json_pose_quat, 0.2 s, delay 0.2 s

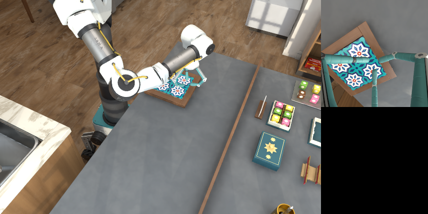R 462 -69 32, 0 0 -100, 35 -94 0, 32, tips 0 -23 166, 17 9 167, -21 13 168. Base. Camera 598 -956 967, -18 60 -78, 96 29 0
{"arm": {"position": [0.462, -0.069, 0.032], "rotation": [0.000, -0.984, -0.176, 0.000], "gripper": 0.032, "thumb": [0.000, -0.023, 0.166], "index": [0.017, 0.009, 0.167], "middle": [-0.021, 0.013, 0.168]}, "base": [0.000, 0.000, 0.000]}

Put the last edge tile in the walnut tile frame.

{"arm": {"position": [0.461, -0.068, 0.075], "rotation": [0.000, -0.984, -0.177, 0.001], "gripper": 0.046, "thumb": [0.000, -0.030, 0.168], "index": [0.026, 0.015, 0.167], "middle": [-0.026, 0.015, 0.168]}}
